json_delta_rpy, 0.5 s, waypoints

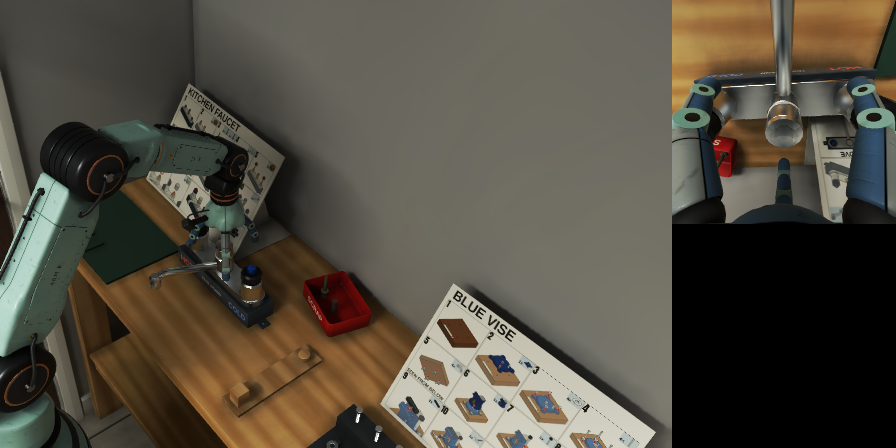R 481 78 116, -1 0 -100, 57 82 -1, 142, tips 0 -82 146, 71 41 147, -71 41 146. Base. Camera -189 -810 1125, 59 50 -63, 71 -70 11

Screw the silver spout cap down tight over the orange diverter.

{"arm": {"position": {"x": -26.0, "y": 0.8, "z": 93.7}, "thumb": {"thumb_x": 0.0, "thumb_y": -0.3, "thumb_z": -0.1}, "index": {"index_x": 0.0, "index_y": -0.4, "index_z": -0.6}, "middle": {"middle_x": 0.9, "middle_y": 0.0, "middle_z": 0.1}}, "base": {"forward": -0.2, "left": 0.1, "turn_left": 0.0}}
